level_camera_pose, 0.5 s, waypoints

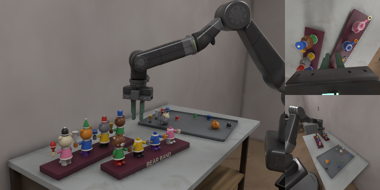R -13 307 1034, 0 100 0, 96 0 -28, 20. Base. Camera 458, 0 21 98, 100 -2 0
R497577509500600500596500472020 B500500500

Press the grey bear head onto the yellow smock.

R514583552500600500597500525020
